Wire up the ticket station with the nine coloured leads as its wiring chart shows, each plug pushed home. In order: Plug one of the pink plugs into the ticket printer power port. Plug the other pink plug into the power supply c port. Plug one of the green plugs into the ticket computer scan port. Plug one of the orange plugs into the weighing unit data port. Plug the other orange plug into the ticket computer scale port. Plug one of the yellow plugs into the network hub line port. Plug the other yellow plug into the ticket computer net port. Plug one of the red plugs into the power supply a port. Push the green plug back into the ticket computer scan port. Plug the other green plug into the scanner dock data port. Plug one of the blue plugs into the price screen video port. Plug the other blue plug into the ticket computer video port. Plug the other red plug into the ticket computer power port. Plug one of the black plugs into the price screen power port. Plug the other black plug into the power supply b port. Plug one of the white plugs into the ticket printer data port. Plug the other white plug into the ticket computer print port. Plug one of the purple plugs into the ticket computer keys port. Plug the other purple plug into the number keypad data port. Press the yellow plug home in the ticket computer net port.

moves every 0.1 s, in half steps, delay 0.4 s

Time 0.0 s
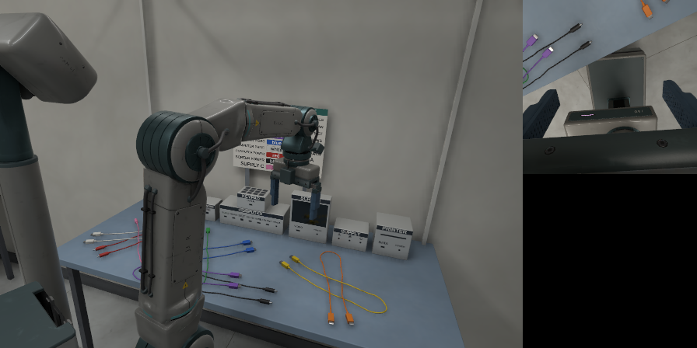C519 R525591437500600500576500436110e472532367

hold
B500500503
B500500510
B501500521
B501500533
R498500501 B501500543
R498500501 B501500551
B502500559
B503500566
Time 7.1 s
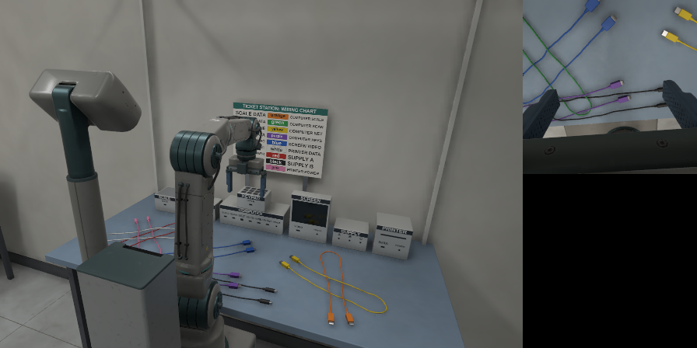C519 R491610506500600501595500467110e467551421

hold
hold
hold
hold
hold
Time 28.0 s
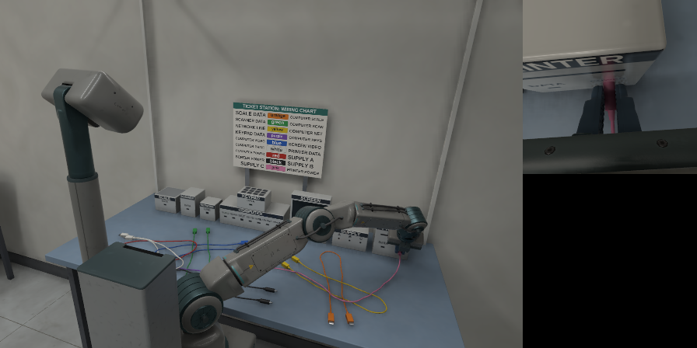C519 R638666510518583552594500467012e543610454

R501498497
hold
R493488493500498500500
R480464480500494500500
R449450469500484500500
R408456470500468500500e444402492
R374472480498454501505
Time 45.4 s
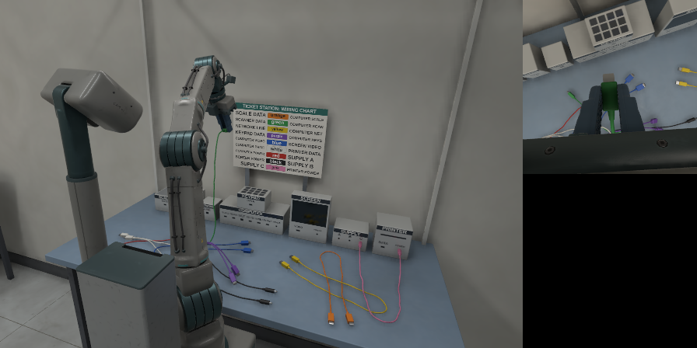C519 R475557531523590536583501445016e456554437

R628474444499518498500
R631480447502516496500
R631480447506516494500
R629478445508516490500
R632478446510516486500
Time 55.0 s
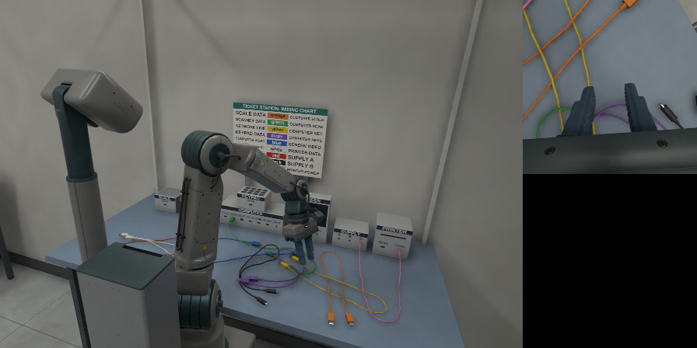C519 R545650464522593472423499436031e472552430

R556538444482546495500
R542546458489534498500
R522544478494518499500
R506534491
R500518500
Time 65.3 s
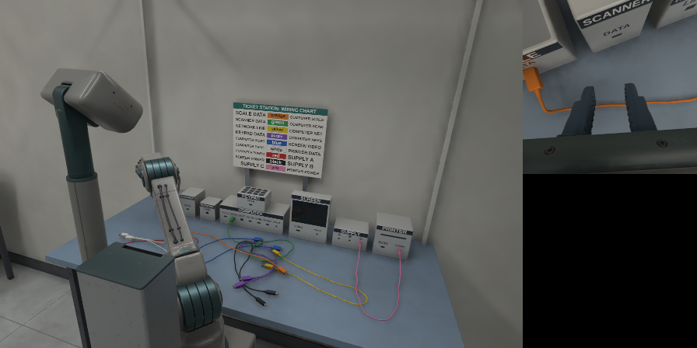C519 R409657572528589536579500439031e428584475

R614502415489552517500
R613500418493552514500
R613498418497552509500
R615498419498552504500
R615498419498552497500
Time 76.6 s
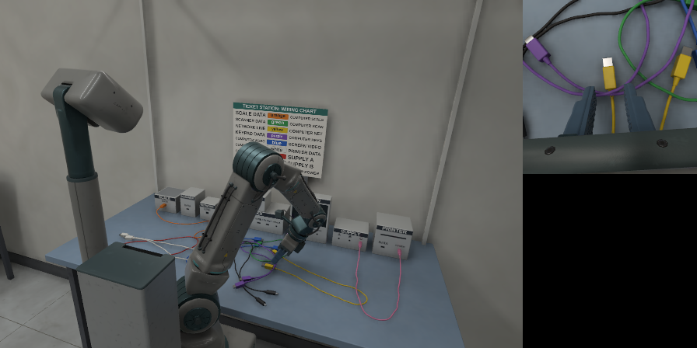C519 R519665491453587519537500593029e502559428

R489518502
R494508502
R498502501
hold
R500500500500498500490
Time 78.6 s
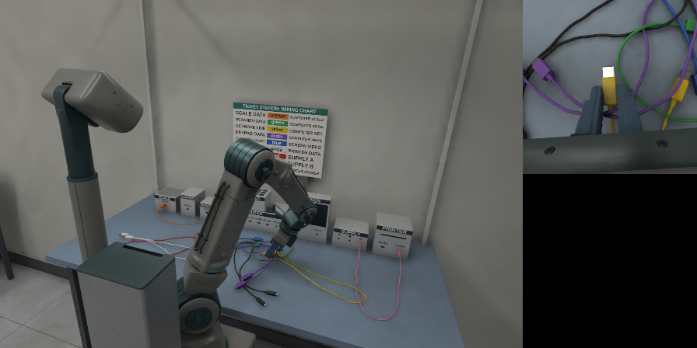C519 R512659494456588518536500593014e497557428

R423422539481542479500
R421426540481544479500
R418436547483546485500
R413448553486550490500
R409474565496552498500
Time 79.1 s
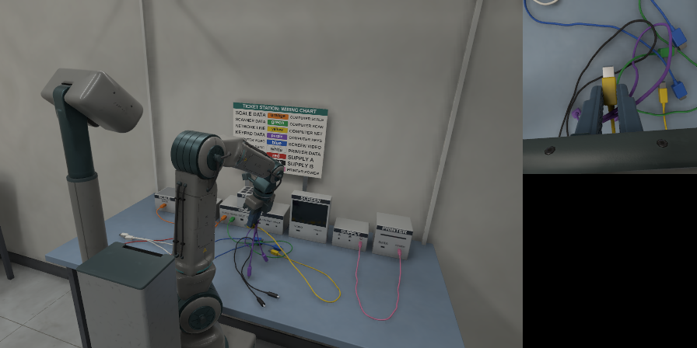C519 R495635502478596518564500577014e468551420

R409502577507552503500
R418534583520548508500
R427556585531544511500
R437572582539540508500
R444574582542538506500
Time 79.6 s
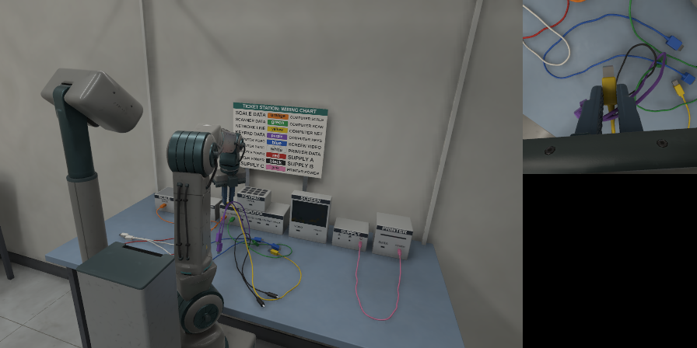C519 R472623516494599513590499543014e465551421

R452568573538532503500
R459558561534528501500
R464554555532526501500
R468552553529524500500
R468552550527522497500
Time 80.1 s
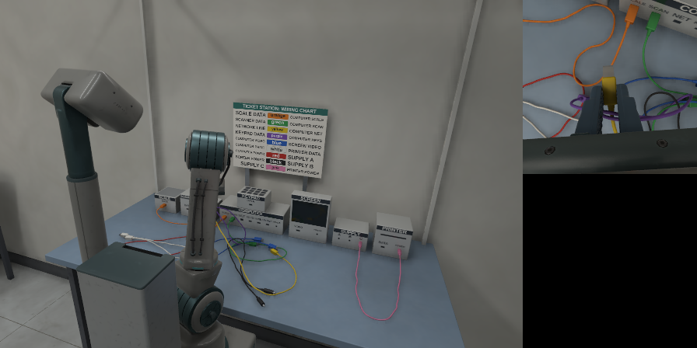C519 R454638538498590543600499507014e471552432

R470552549526522495500e457524565
R472558555527524494500e456536579
R477564563527524494500
R481564563524520493500
R492558553518514495500
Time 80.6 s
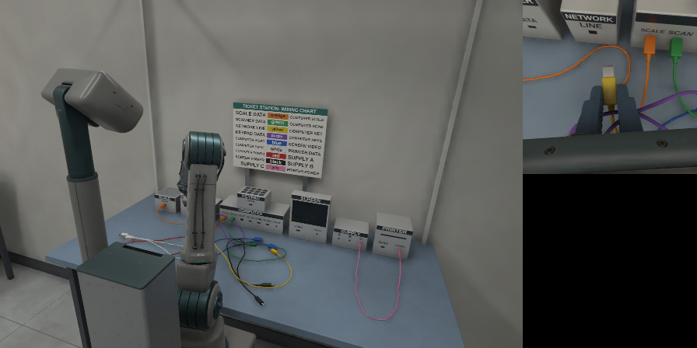C519 R444652552510577564599500485014e466556446

R503546537509508496500
R509534525
R508518512
hold
R504502499
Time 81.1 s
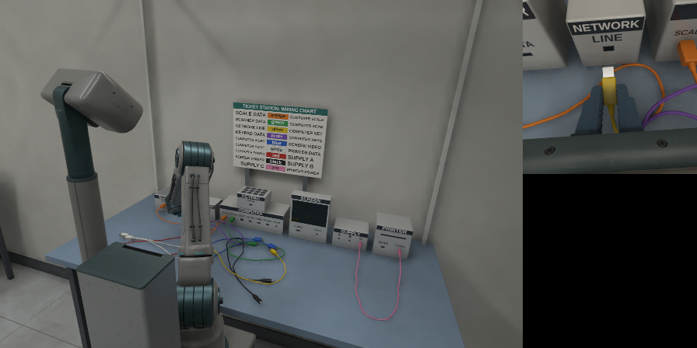C519 R439667567525562574595500468014e456568467

hold
hold
R502498499494500502500
R501494502488500503500
R502490503484500505500
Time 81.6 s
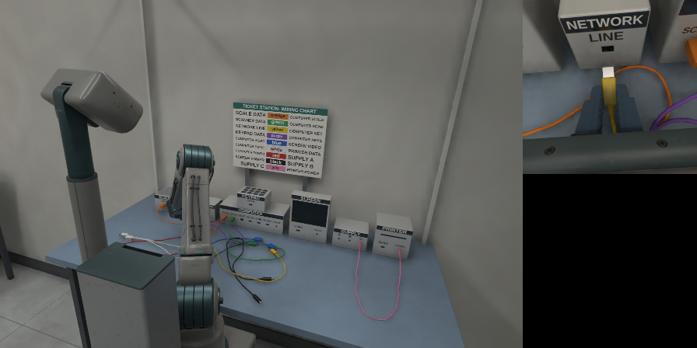C519 R440670569525562574595500468014e455572472

R501490504483500507500
R501490502483502507500
R502490503483502507500
R502490503483500507500
R502492503483500507500
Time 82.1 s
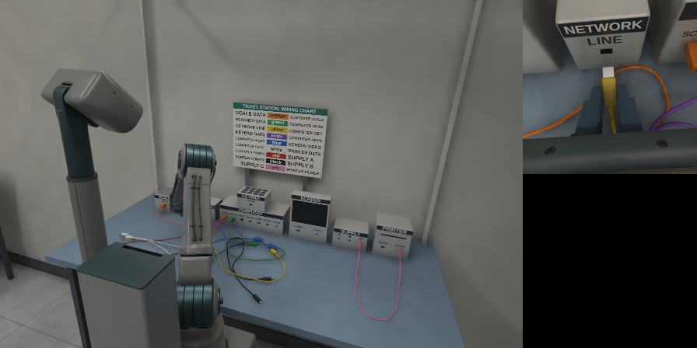C519 R440669570524569569595499468014e457571471

R502492503483500507500
R499492503483500507500
R502492506484500505500
R502490511484500505500
R504494514
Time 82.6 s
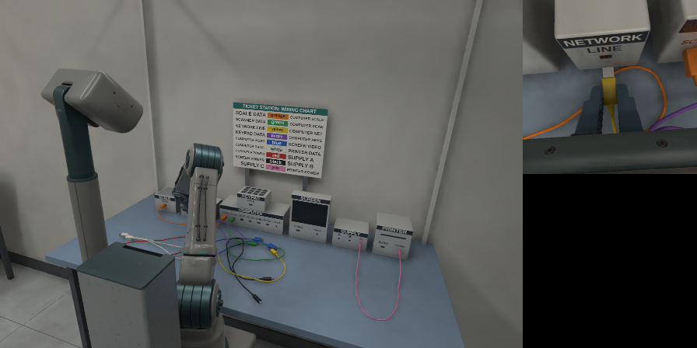C519 R441667570520580557594500467014e462571472

R507498514497500502500
R505500516
R507500517
R509500521
R507500522
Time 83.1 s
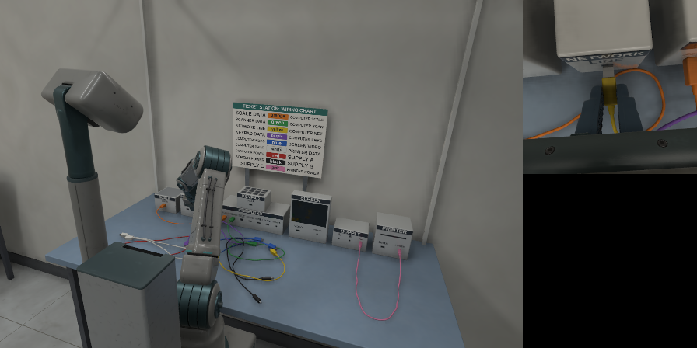C519 R442665573516587547594500467014e468574475

R507500522
hold
hold
R502500503
R499500498
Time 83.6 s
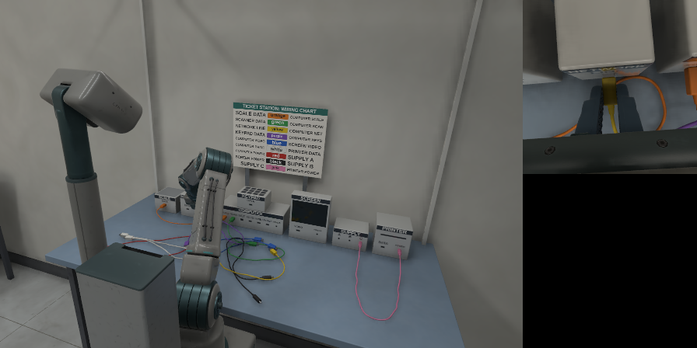C519 R442665575516588545594500467014e469576478

R499500496
hold
hold
R501500497500502500510
hold
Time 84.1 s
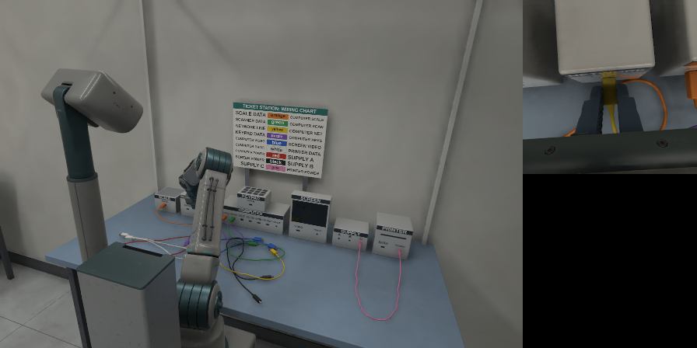C519 R442665576516587547594500467014e469576478

hold
hold
R501494497
R501472483500498500500
R503444465500494500500
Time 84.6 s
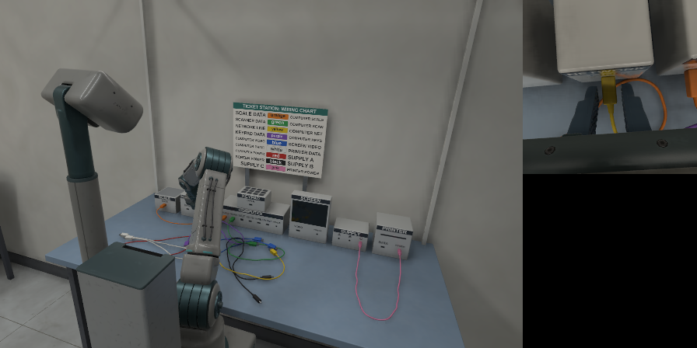C519 R442665575516587547594500467024e468576477

R522418442500488500500
R542408429498482501505
R559406423498478501500
R566408423500476500500
R569414423500476500500
R571416422498474501500
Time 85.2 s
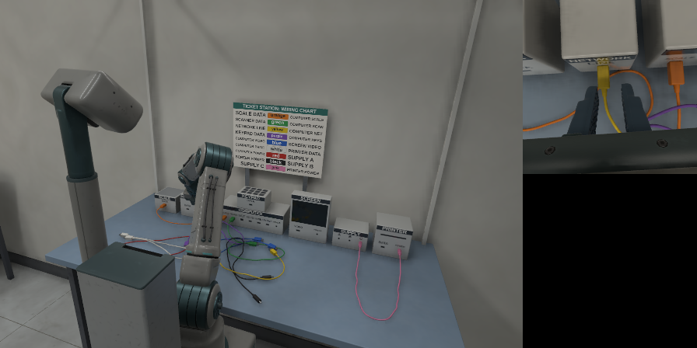C519 R444655569514587548596500471024e470568468

R573422423498474501500
R578428422500472500500
R585448425500470500500
R591470428498468501500
R599502432498466501500
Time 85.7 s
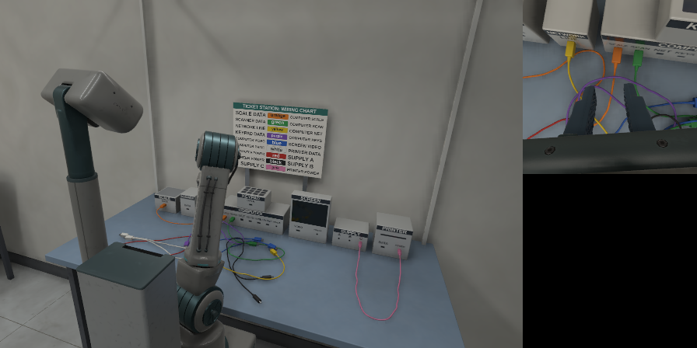C519 R461632548504587550600500492029e476554437

R604532436501466502500
R605560445501468502500
R602580454500470500500
R595592459500470500500
R592594461500470500500
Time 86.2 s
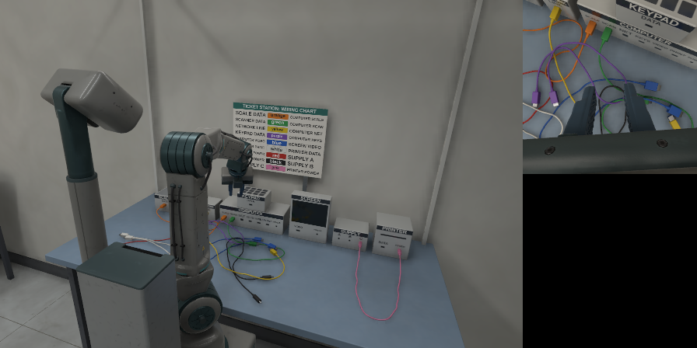C519 R483621529491587548598500519029e462551419

R587592464499474498500
R579590467499476498500
R562584474500480500500e594530512
R547574481500486500500
R528558488500492500500
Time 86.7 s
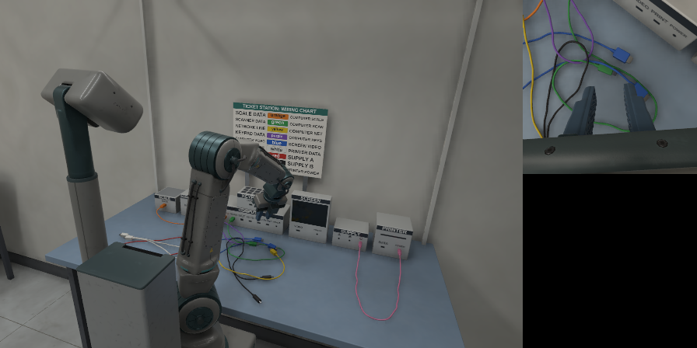C519 R509641517477586545589501546029e480552424

R511544495
R502526499
R500510500
hold
hold
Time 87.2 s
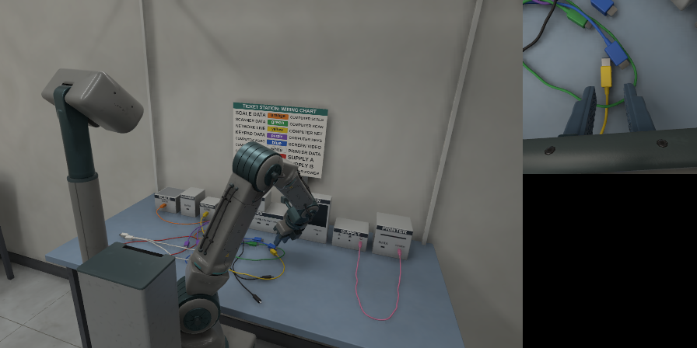C519 R524662511470586540581501559029e502560428

R498502501
R490512507499504498500
R480524513499508498500
R475530517
R479532516500504500500
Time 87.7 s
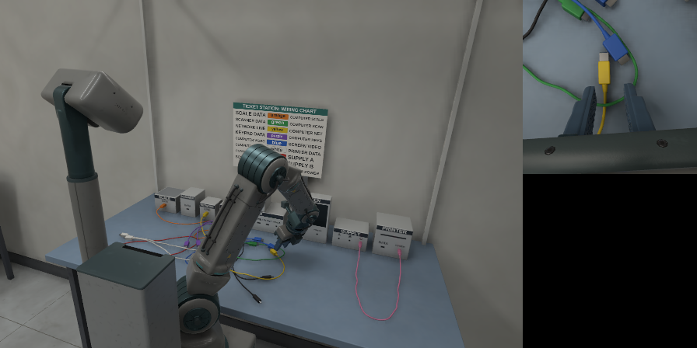C519 R524665511470586540581501559029e505561429

R486528514
R492520510
R496510505
R499504503
hold
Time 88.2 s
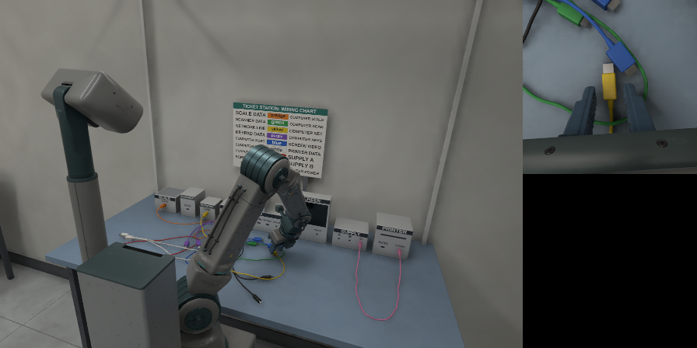C519 R520672515472587541583500555029e506562432

R500500500
R500500500502502499471
hold
R500500500500500500500
hold
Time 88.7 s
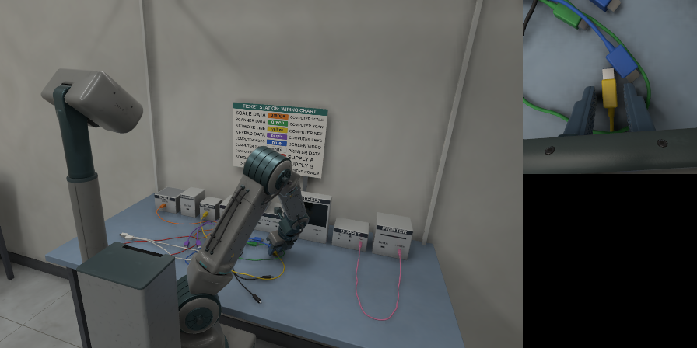C519 R519674516472587541583500555029e508563433

hold
hold
R499466503
R498432511497504499500
R489416538488514493500
R480422571479524490500
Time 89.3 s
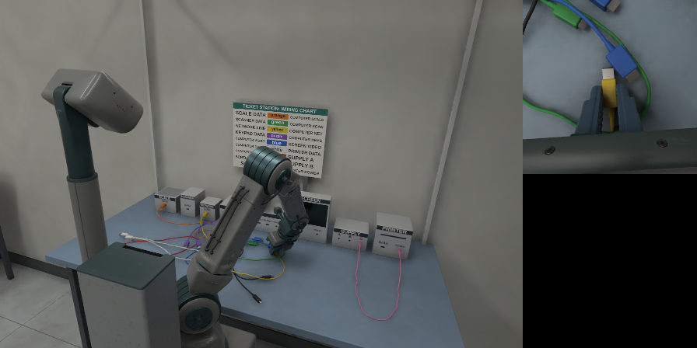C519 R519674516473587542583500555014e508563433

R471440598471532485500
R465462607468538485500
R452480609471546488500
R436488600478552493500
R414498574498556497500
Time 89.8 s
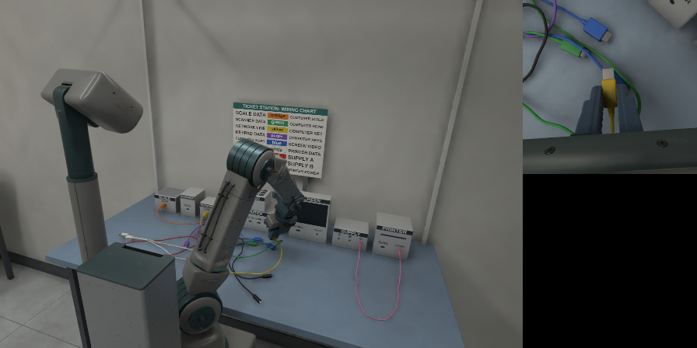C519 R517659523479591537588501547014e496559435

R397510544516558499500
R395520515531556496500
R405530501539548493500
R428542504534536494500
R455548515526526495500
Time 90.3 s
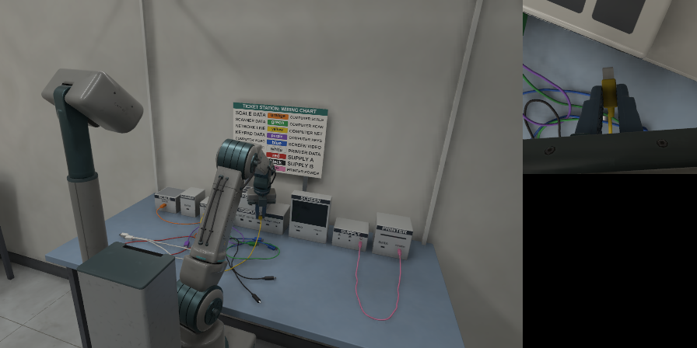C519 R502653549499598522600500507014e486563456

R481544522513514498500
R496532519
R507516510
hold
R500500500
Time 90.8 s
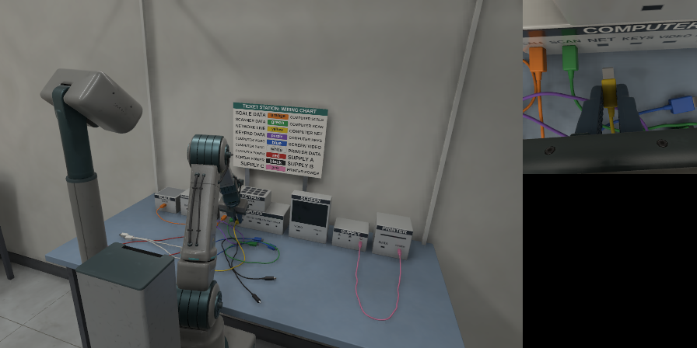C519 R481662552515588545595499469014e468560454

hold
R501500502
R506496513
R509494525497502499500
R512496528
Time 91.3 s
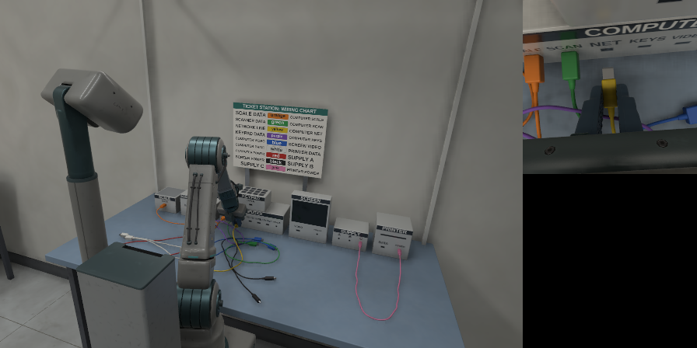C519 R480666555516587547595500467014e466562458

R508498523
R507498517
R505500516
R506500520
R507500522
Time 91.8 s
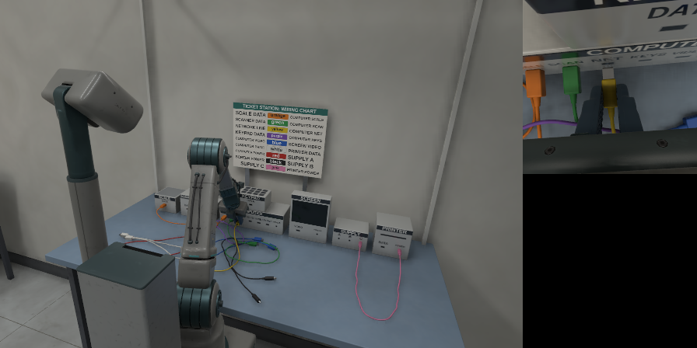C519 R482666559516588545594500467014e467563461

hold
R507500517
hold
hold
R501500504
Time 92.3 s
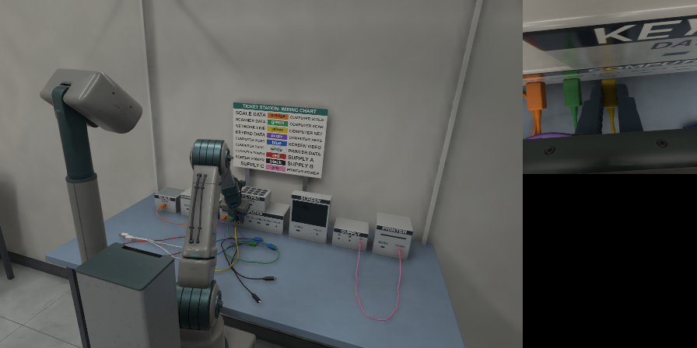C519 R483666562516588544594499466014e468565463

R498500497
hold
R498500497
hold
hold
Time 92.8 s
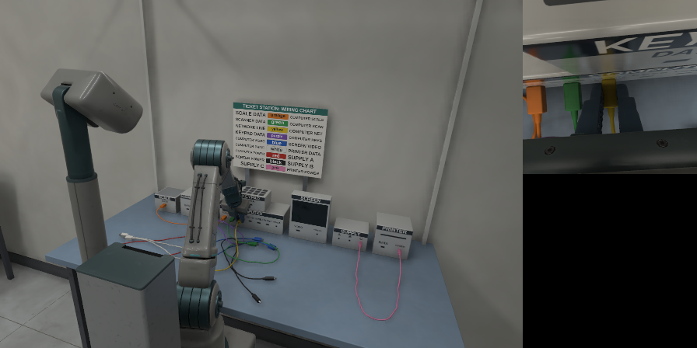C519 R483666562516588545594500467014e468565463

R498500497498500501510
hold
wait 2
R499486491500502500500
R497462478500504500500
R498450461502518499500
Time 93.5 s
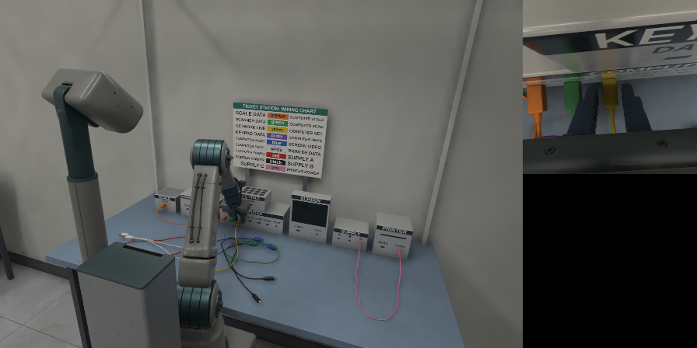C519 R483666562516588545594500467024e468565463

R506456448502542499500
R513472443500558500507
R521486448500566500500
R523496451502568499500
R521500452501566497500
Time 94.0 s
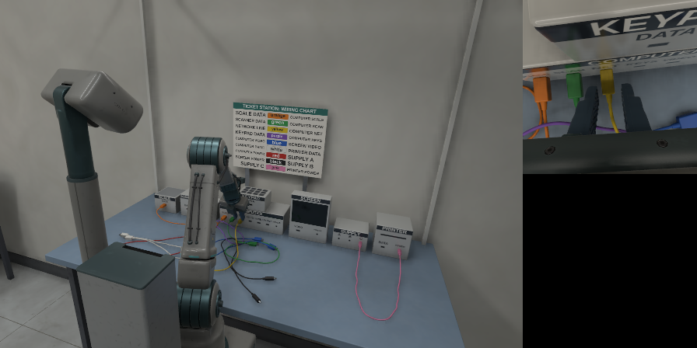C519 R483659558519587545592500462024e466561457

R521500452499566498500
R521500452499566498500
R518504455501562497500e490506514
R516508456501558497500e493508514
R513518462500548500500
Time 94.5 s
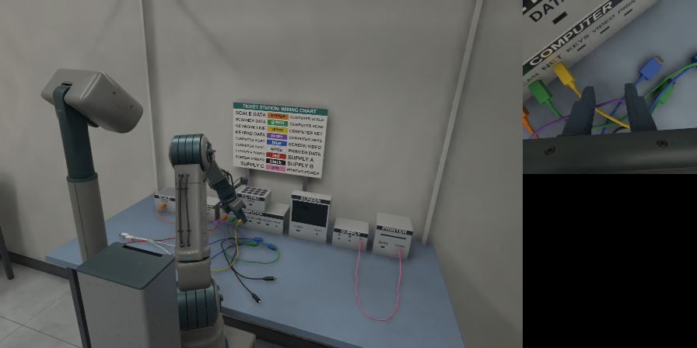C519 R487656544540587529558500418031e456559452

R508532473500538500500
R505538482499524498500
R503534491
R501524497500502500500
hold
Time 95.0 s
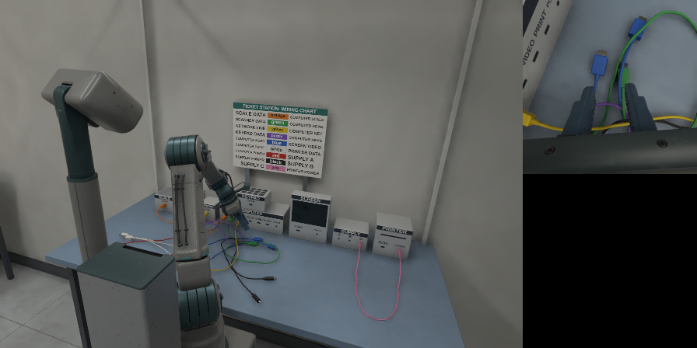C519 R492658533550587504508500400031e453561455

hold
hold
R516496492499484506484
R534494482499468510500
R552488470498452516500
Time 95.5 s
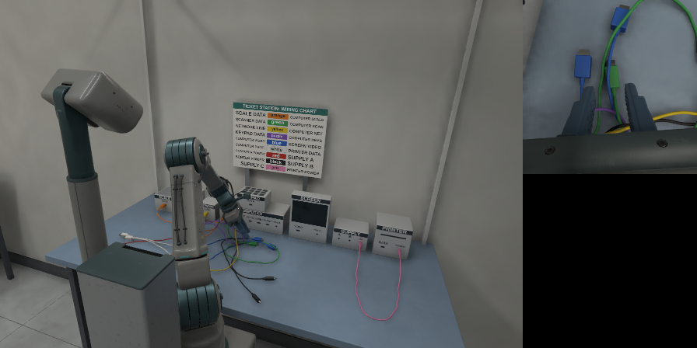C519 R492665530550586498497500400031e451564460

R559486466496440519500
R565484464494434521500
R567484460493434519500
R564484460489434517500
R563486461488436515500
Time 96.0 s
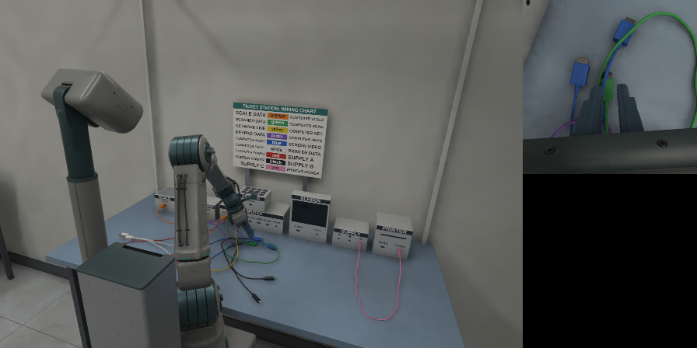C519 R498664527544589507517500402015e458560453

R559488463487438513500
R555492464488442511500
R547504469488450508500
R538518475490460507500
R522528486493476504500
